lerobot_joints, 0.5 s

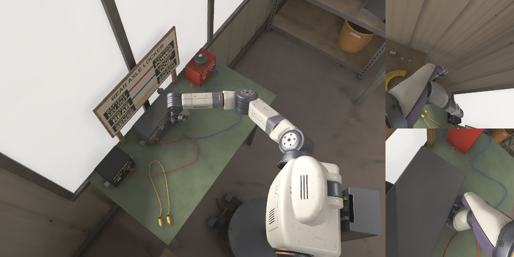R joints 47 47 -43 72 53 -96 137, 594 -427 808, 32 38 -87, -49 -72 -49, 7, tips 12 36 125, 25 59 126, 5 58 126, -10 43 56, -22 42 51. L joints 114 67 -55 124 76 -100 152, 468 280 1371, 79 -54 -28, -42 -82 38, 96, tips 15 12 123, 21 -106 124, 4 -106 125, -13 -107 122, -28 -104 102. Torso joints 678. Base. Camera 338 229 2265, 10 -39 -92, -99 -16 -4
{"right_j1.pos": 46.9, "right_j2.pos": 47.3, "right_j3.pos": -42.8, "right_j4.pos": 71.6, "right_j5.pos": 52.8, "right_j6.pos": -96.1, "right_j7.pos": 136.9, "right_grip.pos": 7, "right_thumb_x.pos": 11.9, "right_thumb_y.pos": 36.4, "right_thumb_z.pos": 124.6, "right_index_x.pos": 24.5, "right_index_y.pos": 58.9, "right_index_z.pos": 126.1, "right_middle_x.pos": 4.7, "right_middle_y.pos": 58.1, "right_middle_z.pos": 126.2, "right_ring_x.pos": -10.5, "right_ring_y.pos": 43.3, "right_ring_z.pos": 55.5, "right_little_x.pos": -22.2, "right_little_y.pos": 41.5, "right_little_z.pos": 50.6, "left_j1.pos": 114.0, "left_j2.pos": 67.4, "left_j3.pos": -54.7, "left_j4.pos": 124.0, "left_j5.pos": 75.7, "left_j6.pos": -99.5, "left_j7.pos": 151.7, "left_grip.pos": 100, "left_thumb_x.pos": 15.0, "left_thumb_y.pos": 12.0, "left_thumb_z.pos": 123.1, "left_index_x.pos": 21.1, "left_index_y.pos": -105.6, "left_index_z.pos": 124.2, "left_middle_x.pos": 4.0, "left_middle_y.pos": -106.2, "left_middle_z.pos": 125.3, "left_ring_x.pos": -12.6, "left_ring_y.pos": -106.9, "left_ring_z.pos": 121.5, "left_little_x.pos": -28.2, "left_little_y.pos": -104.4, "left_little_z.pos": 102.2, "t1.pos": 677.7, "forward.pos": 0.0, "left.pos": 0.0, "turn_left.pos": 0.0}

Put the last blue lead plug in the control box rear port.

{"right_j1.pos": 48.1, "right_j2.pos": 46.3, "right_j3.pos": -42.9, "right_j4.pos": 69.4, "right_j5.pos": 51.7, "right_j6.pos": -94.8, "right_j7.pos": 136.0, "right_grip.pos": 0, "right_thumb_x.pos": 16.7, "right_thumb_y.pos": 56.9, "right_thumb_z.pos": 117.3, "right_index_x.pos": 22.2, "right_index_y.pos": 47.3, "right_index_z.pos": 121.9, "right_middle_x.pos": 5.2, "right_middle_y.pos": 47.5, "right_middle_z.pos": 121.5, "right_ring_x.pos": -10.7, "right_ring_y.pos": 43.5, "right_ring_z.pos": 55.4, "right_little_x.pos": -21.8, "right_little_y.pos": 41.5, "right_little_z.pos": 50.6, "left_j1.pos": 113.7, "left_j2.pos": 67.2, "left_j3.pos": -55.0, "left_j4.pos": 123.7, "left_j5.pos": 75.3, "left_j6.pos": -99.3, "left_j7.pos": 151.6, "left_grip.pos": 100, "left_thumb_x.pos": 15.0, "left_thumb_y.pos": 12.0, "left_thumb_z.pos": 123.1, "left_index_x.pos": 21.1, "left_index_y.pos": -105.6, "left_index_z.pos": 124.2, "left_middle_x.pos": 4.0, "left_middle_y.pos": -106.2, "left_middle_z.pos": 125.3, "left_ring_x.pos": -12.6, "left_ring_y.pos": -106.9, "left_ring_z.pos": 121.5, "left_little_x.pos": -28.2, "left_little_y.pos": -104.3, "left_little_z.pos": 102.2, "t1.pos": 677.8, "forward.pos": 0.2, "left.pos": -0.1, "turn_left.pos": 0.0}
